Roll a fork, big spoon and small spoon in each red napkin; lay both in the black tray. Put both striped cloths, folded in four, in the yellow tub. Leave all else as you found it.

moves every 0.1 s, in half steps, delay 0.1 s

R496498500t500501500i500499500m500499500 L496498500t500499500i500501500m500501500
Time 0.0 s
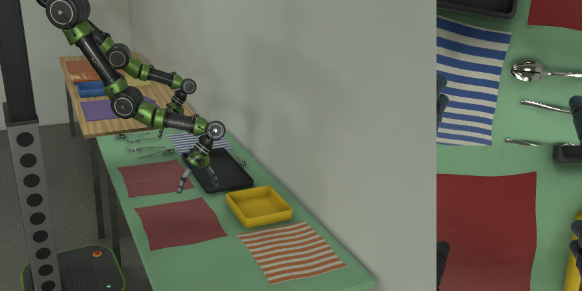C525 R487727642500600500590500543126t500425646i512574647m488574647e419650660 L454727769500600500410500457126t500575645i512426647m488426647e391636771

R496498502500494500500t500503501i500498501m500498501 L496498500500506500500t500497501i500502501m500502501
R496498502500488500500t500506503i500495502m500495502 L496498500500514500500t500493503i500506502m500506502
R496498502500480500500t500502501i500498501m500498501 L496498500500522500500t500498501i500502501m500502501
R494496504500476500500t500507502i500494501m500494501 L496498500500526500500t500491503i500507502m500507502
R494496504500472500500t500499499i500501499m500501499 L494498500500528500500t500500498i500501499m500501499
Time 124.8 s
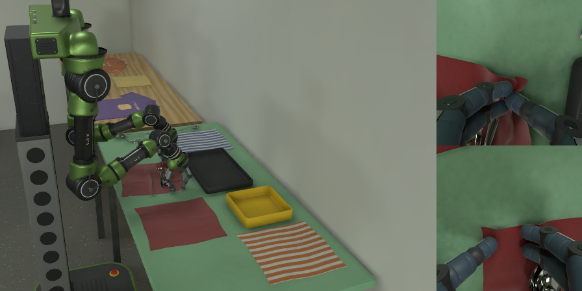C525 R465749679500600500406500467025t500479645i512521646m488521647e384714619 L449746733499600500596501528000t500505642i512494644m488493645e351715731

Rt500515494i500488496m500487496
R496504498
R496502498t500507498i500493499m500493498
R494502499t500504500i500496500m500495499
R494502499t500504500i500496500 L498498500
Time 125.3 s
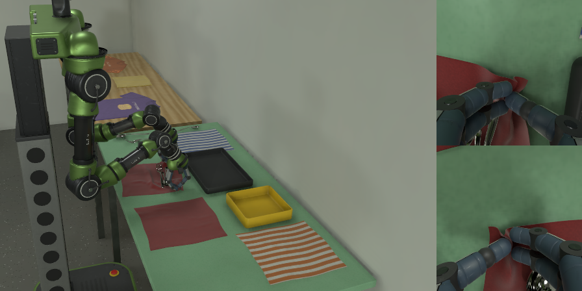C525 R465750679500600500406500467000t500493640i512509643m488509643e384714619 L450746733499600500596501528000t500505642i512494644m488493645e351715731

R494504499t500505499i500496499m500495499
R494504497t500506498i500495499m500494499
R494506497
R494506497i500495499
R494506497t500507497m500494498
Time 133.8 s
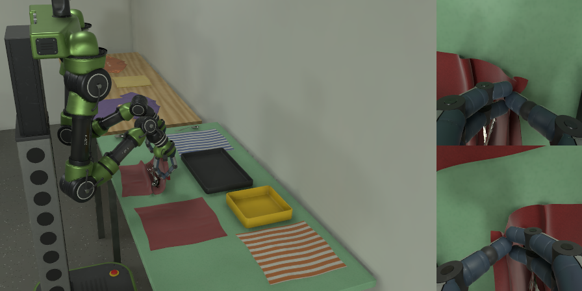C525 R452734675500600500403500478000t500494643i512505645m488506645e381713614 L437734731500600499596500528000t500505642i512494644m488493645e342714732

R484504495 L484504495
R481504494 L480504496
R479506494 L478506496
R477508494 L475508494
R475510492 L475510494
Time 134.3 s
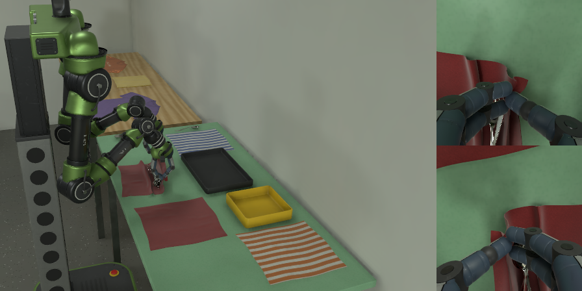C525 R449735674500600500403500478000t500494643i512505645m488506645e380713611 L434735730500600499596500528000t500505642i512494644m488493645e338714733

R473514492 L473512494
R473516492 L473516494
R473518492 L473518494
R475520492500498500500 L473520494
R477520494 L475520494
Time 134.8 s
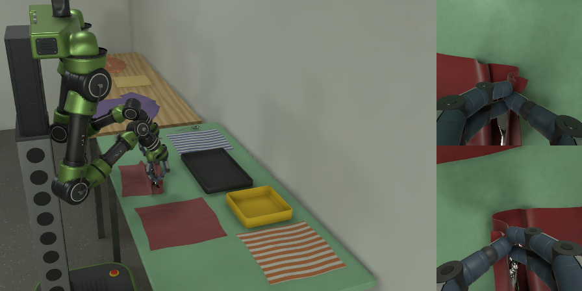C525 R444738673500600500403500478000t500494643i512505645m488506645e377711606 L429738729500600499596500528000t500505642i512494644m488493645e332712734

R479522494 L479520494502500500500
R482520496 L482520496
R484520495 L486520495
R486518497 L488518497
R488516499 L490518497
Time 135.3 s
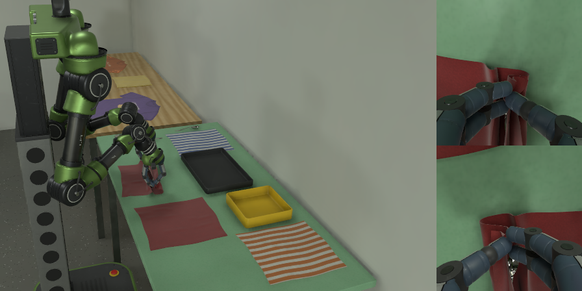C525 R441742672500600500403500477000t500494643i512505645m488506645e375709601 L425742728500600500596500528000t500505642i512494644m488493645e327710736

R490514499 L492516499
R494510499
hold
hold
hold
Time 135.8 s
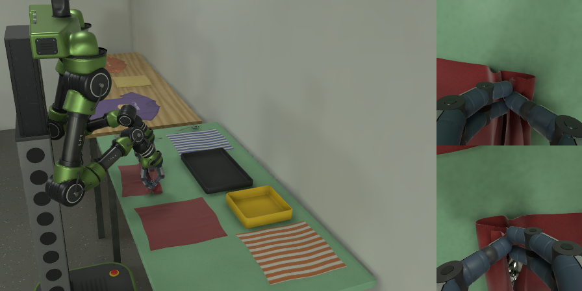C525 R439745672500600500403500477000t500494643i512505645m488506645e375709599 L424744728500600500596500528000t500505642i512494644m488493645e325710736

hold
hold
hold
hold
hold
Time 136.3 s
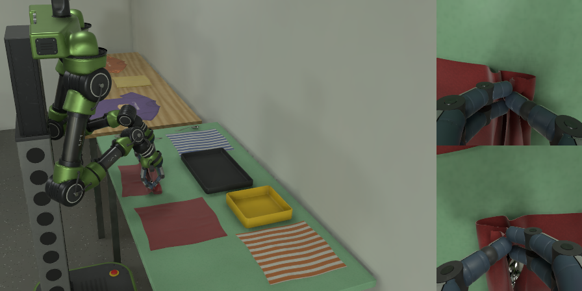C525 R439745672500600500403500477000t500494643i512505645m488506645e374709599 L424745728500600500596500528000t500505642i512494644m488493645e325710736

hold
hold
hold
hold
hold
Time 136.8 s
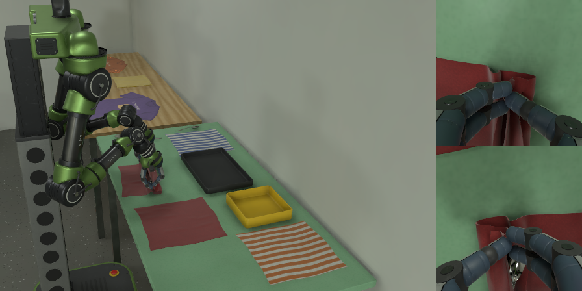C525 R439745672500600500403500477000t500494643i512505645m488506645e374709599 L424745728500600500596500528000t500505642i512494644m488493645e325710736

hold
hold
hold
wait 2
R498502500 L498502498
R498504500 L498504496
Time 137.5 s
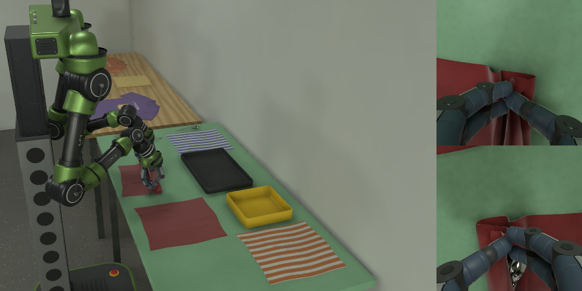C525 R439745672500600500403500477000t500494643i512505645m488506645e374709599 L424745728500600500596500528000t500505642i512494644m488493645e325710736

R496506502 L498506496
R494508503502502498500 L497508494
R492508503 L497510494498502500500
R492508503 L497508494
L497506494
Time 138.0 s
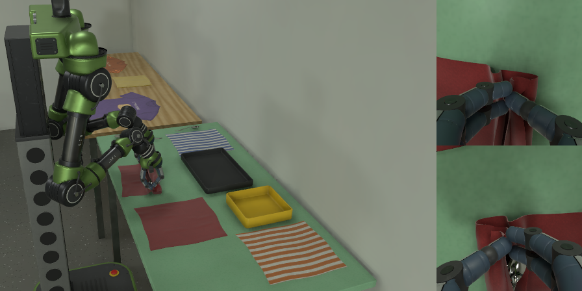C525 R439746672500600500403501477000t500494643i512505645m488506645e375708598 L424746727500600500596500528000t500505642i512494644m488493645e324710737

hold
hold
hold
hold
R496500500 L496500500
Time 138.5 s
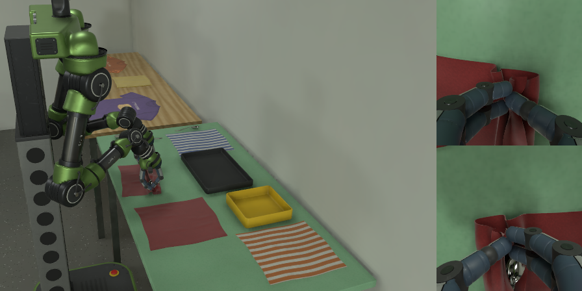C525 R438746672501600501403501478000t500494643i512505645m488506645e375708597 L424747726500600499596500527000t500505642i512494644m488493645e324709737

R494500499t500506497i500496498m500494497 L494500499t500495498i500503499m500505498
R492500499t500496501i500505501m500504500 L492500499t500505501i500495501m500497500
R492500497t500489502i500511502m500510501 L492500497t500513503i500489502m500491501
Rt500487503i500512502m500512502 L492500499t500514503i500489502m500490502
R496500498t500491502i500508501m500508501
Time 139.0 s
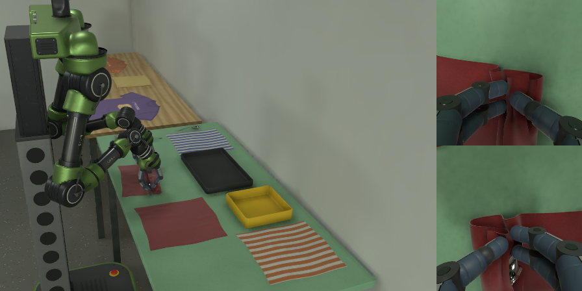C525 R437747672501600501403501478007t500488644i512512646m488512646e375708596 L422747726500600499596500527007t500512644i512488646m488488645e323709738

Lt500504501
Ri500501500m500501500
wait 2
R498492500t500498500i500501500m500502500 L500490500t500501500i500499500m500498500
R498482498t500496500i500503500m500503500 L498482500502498500500t500502500i500497500m500497500
R498472496498498502500t500496500 L496472500
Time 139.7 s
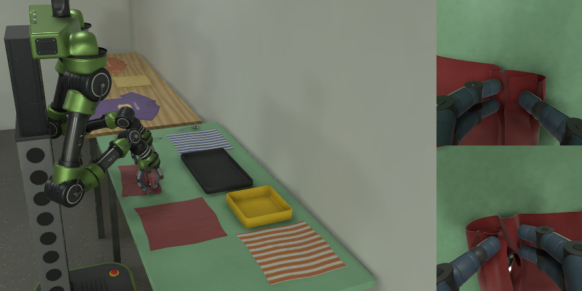C525 R436746672501600501403501478020t500481646i512518647m488518646e375708596 L422746726500600499596500527020t500519645i512482646m488482647e322709738

R497468494m500502500 L494468501t500502500m500498500
R495466490t500499500 L490464503
R493464487i500501500m500501500 L484464505t500501500i500499500m500499500
R490466483 L476466506t500501500i500499500m500499500
R488468479m500501500 L473470508
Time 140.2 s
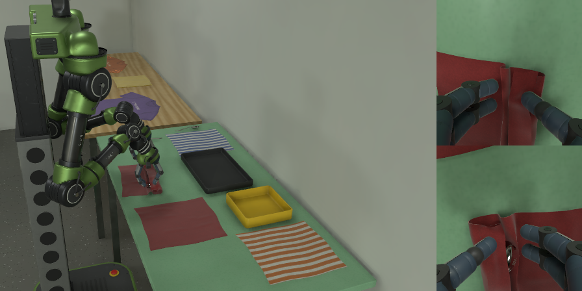C525 R436740671500600500403500477026t500478646i512520647m488520646e375708597 L420740727500600500596500528025t500522645i512480646m488480647e323709738

R488474477 L471474509
R488480479 L475480508
R491488485 L480488506
hold
hold
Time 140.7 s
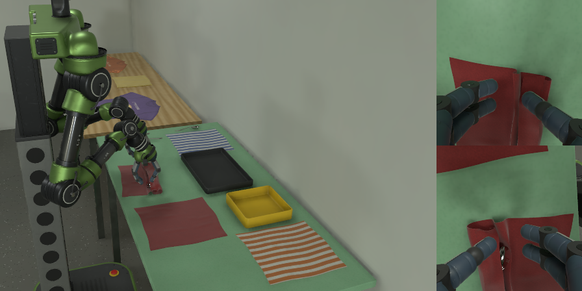C525 R434735667500600500403500477026t500478646i512521647m488521646e373706594 L416736728500600500596500528026t500522646i512479647m488479647e319707738

hold
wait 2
B499500500
B490502497
B476504492
L494498499500500498500 B463506488
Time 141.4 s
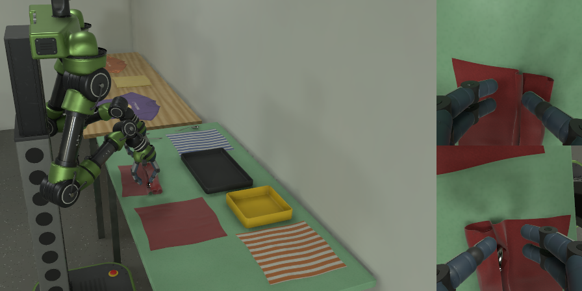C525 R432736666499600500403499477026t500478646i512521647m488521646e371706593 L414736728499600500596501528026t500522646i512479647m488479647e317707738

B461506488
B469505491
hold
L515504504
hold
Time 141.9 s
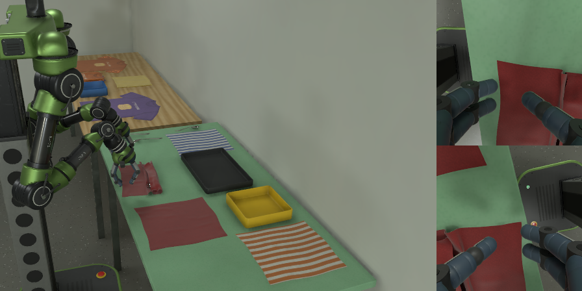C525 R414735660501600500402501480026t500478646i512521647m488521646e353706590 L398735723502600500597498525026t500522646i512479647m488479647e303707737

hold
hold
hold
hold
hold
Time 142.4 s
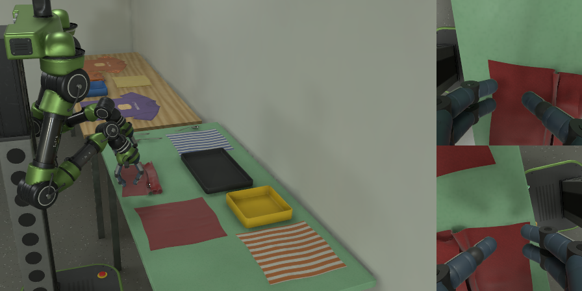C525 R417735661500600500402500480026t500478646i512521647m488521646e354706590 L401735723501600500597499525026t500522646i512479647m488479647e304707737

hold
hold
hold
hold
R496500500t500501500 Lt500499500
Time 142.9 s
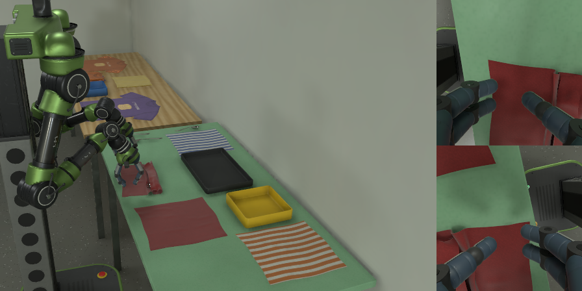C525 R418735661500600500402500480026t500478646i512521647m488521646e354706590 L402735723500600500597500525026t500522646i512479647m488479647e304707737

R493506507m500499500 L496506500
R488514516m500501500 L494514501500498500500m500501500
R483522526t500504499i500497499m500497499 L492524503500496500500t500496499i500503499m500504499
R478528533t500501500i500498500m500498500 L490528503500496500500t500499500i500502500m500502500
R478528533t500503499i500497500m500497500 L490528503500496500500t500497499i500502499m500503499
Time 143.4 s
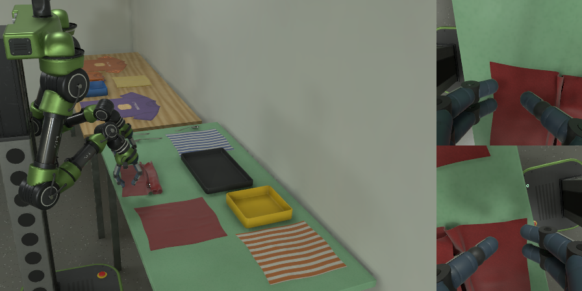C525 R416738663500600500402500480022t500480645i512520646m488520646e356706589 L401738724500600500597500526022t500520645i512480646m488481646e303706737

R477526529t500499500i500500501m500499500 L490524503t500501500i500500501m500500501
R484516520 L492516501500498500500
Rt500499501 Lt500501501
hold
L500500500m500500499
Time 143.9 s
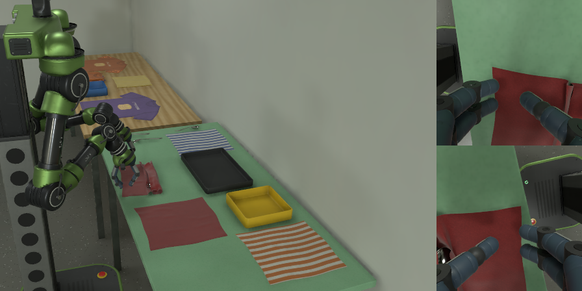C525 R412742668500600500402500480022t500480645i512519647m488518646e361707589 L399742724500600500596500528022t500520645i512481647m488481647e300705738

R500500500m500500501
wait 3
R502500500
hold
hold
R500500500
hold
hold
R502504500500502498500 L502506500500496500500
R506510497 L504510498500492500500i500501500
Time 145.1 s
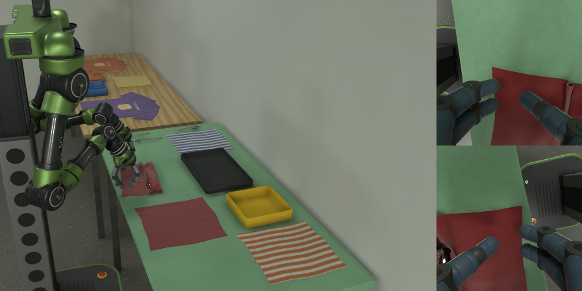C525 R413742668500600500402500480022t500480646i512519647m488519647e361707589 L399742724500600500596500528022t500520646i512481647m488481646e300705738

R510516497502504498500 L506518497500488500500
R509522495502504500500 L506522497500488500500
R508524497 L504526498
R504526498 L502526498
R502524500 L500524498500498500500
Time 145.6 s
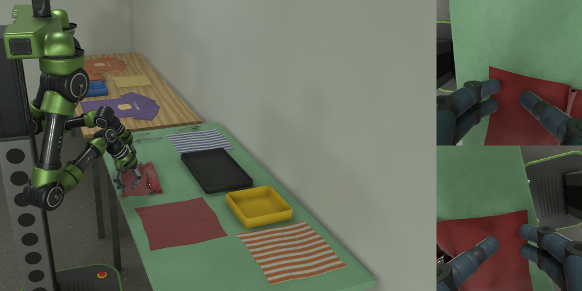C525 R414745668500600500402500482022t500480646i512519647m488519647e360707589 L400745724500600500594500534022t500520646i512481647m488481646e301705739

R500522500 L498520500
R500514500 L498514500
L500508500
hold
hold
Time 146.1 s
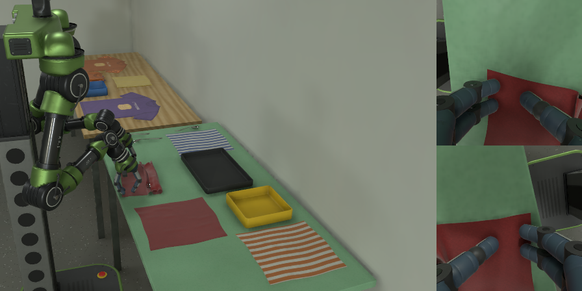C525 R414749668500600501402500482022t500480646i512519647m488519647e359707588 L400749724500600500594500534022t500520646i512482647m488481646e301705739

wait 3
R500502500 L500502500
R500504500 L500504500
R500506500 L498506500
R500508500 L498506500
R500508500i500499500 L498508500
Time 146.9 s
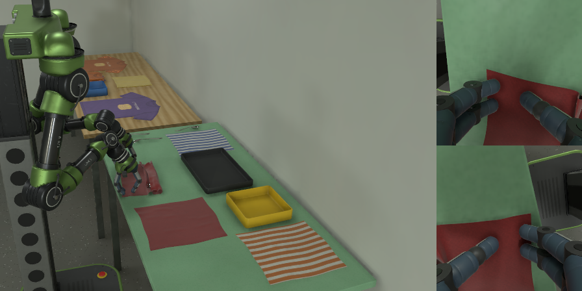C525 R414749668500600501402500482022t500480646i512519647m488518647e359707588 L400749724500600500594500534022t500520646i512482647m488481646e301705739

Rt500501500m500499500 L500506500t500497500i500502500m500502500
R500506500t500505498i500496499m500496499 Lt500495498i500504499m500503499
R502506500t500510497i500493498m500493498 L502506502t500489496i500508498m500507498
R504504500t500514494i500489496m500489496 Lt500485494i500512496m500511497
Rt500513494i500489496m500489496 L504504501t500487495m500510497
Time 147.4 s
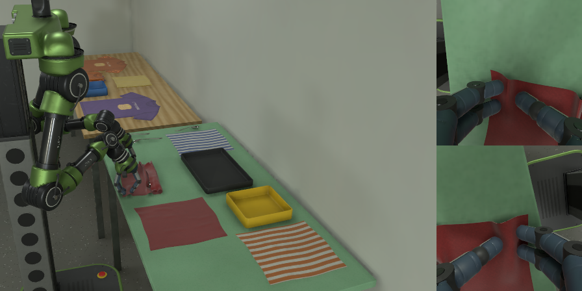C525 R414749668500600501402500483010t500487644i512514645m488514645e359707588 L400749724500600500594500535009t500513643i512487645m488486645e301705739

R504502501t500509496i500491497m500492497 Lt500491497i500508498m500508498
R502502502t500505499i500495499m500495499 L504502501i500506499m500505499
R502504502m500496499 Lt500495498
R502506500t500505499i500496499m500495499 L502504502t500494498i500507498m500505499
R504508500i500495499 L502506502m500505498
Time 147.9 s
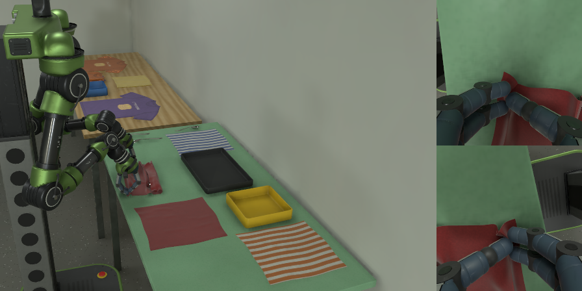C525 R415750668500600501402500483000t500495641i512507643m488507643e359707588 L401750724500600500594500535000t500505641i512493644m488493644e301705738

Rt500505498m500494499 Lt500493498
R504506500t500506498i500494499 L504506501t500493497i500508497m500506498
Rm500494498
Ri500494498m500494498 Lt500493497
R504506500t500507497m500493498 L502506502
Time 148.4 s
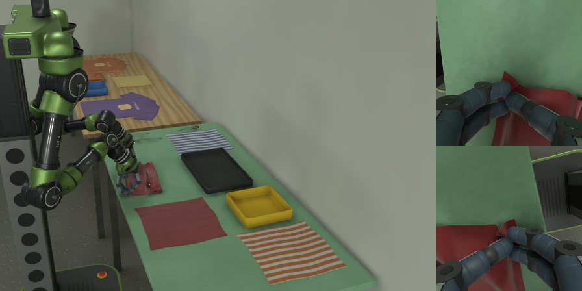C525 R415750668500600501402501482000t500495642i512506644m488506644e359707589 L401750724500600500594500535000t500505642i512493644m488493644e302706738

Ri500493498
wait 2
R502498500498498500500 L500496502
R504488500498496500500m500493497 L500488504500502502500
R504480500498494500500 L500480504500504502500
R504472498500494500500t500508496i500493497m500492497 L500472504500506500500t500492496
R504468498500494500500 L500468504m500507497
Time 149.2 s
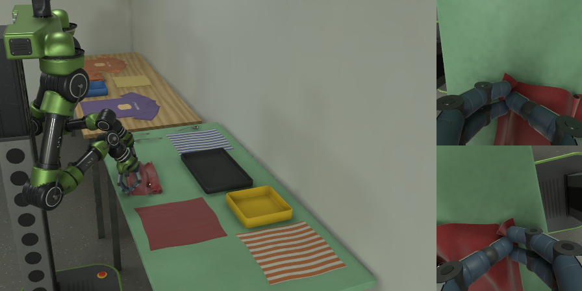C525 R416748668500600500402500480000t500495642i512506644m488506644e359707589 L401748724499600500594501533000t500505642i512493644m488493644e302706738

R504468498498494500500 L500466504500504500500
R506466497 L502466504
R510466499 L504466503
R514464500 L511464505
R518462502 L515462506
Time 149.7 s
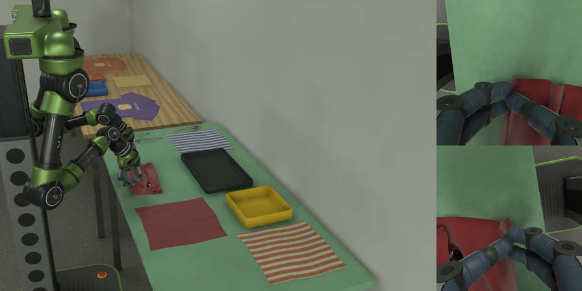C525 R417742668500600500403500477000t500495642i512506644m488505645e359708591 L402742725500600500595500531000t500505642i512493645m488493644e303707736

R525462505 L521460507
R531460506 L525460509
R535462510 L530462510
R539464509 L534464512
R544466511 L540468513
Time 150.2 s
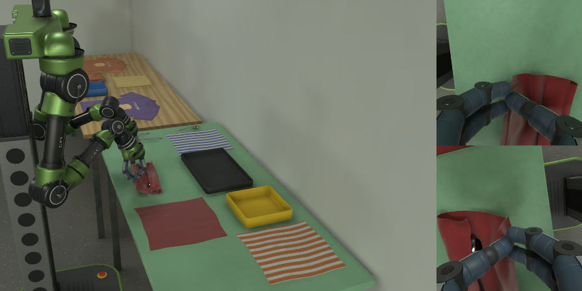C525 R422734669500600499403500477000t500495642i512506644m488505645e360710598 L407734726500600500595501531000t500505642i512493645m488493644e310709734

R546470510500500502500 L542470515500500502500
R550472512499500504500 L548472514499500504500
R552476512499500506500 L550474516499500506500
R554480513497500508500 L553480518499500508500
R552488514497500508500 L553488518497500510500
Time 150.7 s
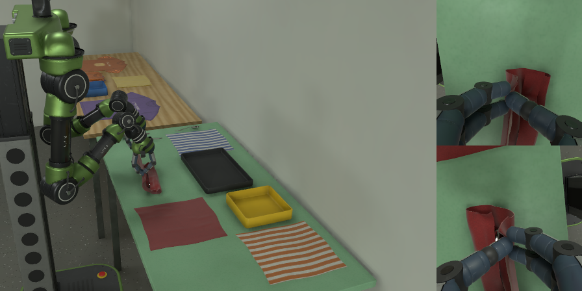C525 R432729672498600499403497477000t500495642i512506644m488505645e365714610 L415729728497600499595503531000t500505642i512493645m488493644e323713730

R552496514496500513500 L553496518498500512500
R550502512496500515500 L550502516496500515500
R550508512494500519500 L548508514494500517500
R546512510494500519500 L544512515494500519500
R541516509495500521500 L540516513493500521500
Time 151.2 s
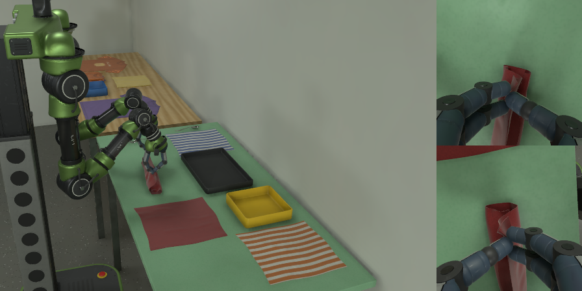C525 R442729674488599497403487477000t500495642i512506644m488505645e375715622 L426729731488599496594513531000t500505642i512493645m488493644e340715728

R535518508494500519500 L536516512495500521500
R531518506496500519500 L531518510494500519500
R527520507496500519500 L527520509494500519500
R525522505496502519500 L521522509494500517500
R521524503494502519500 L519524508494500517500
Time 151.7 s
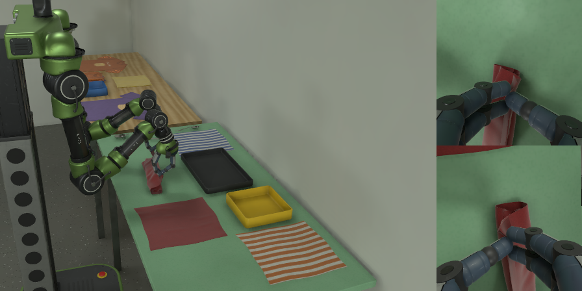C525 R448732676475597494406474478000t500495642i512506644m488505645e385715629 L432732733474596492592527530000t500505642i512493645m488493644e353715729

R519524504494502517500 L517524508494500517500
R516524502496500517500 L515522506494500517500
L509516505
R506510499499500506500
hold
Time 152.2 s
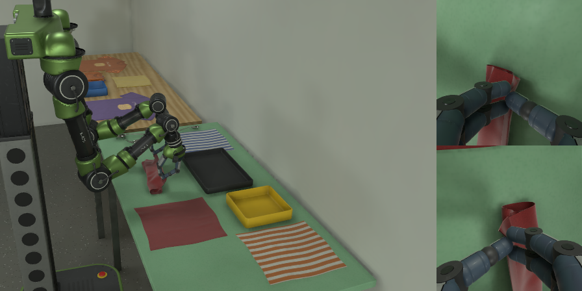C525 R452737677464593491409463479000t500495642i512506644m488505645e391714633 L435737734464593488588538529000t500505642i512493645m488493644e361713729

L498500500
hold
hold
hold
hold
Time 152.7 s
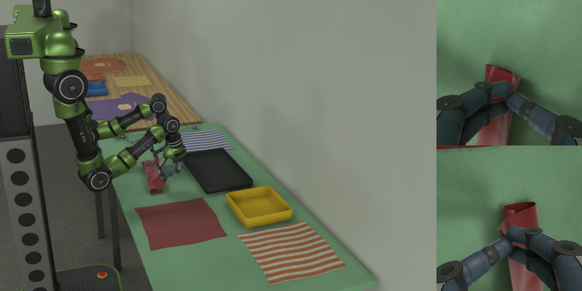C525 R452737677464593491410463479000t500495642i512506644m488505645e391714633 L435737734464593488588538529000t500505642i512493645m488493644e361713730

hold
hold
hold
hold
hold
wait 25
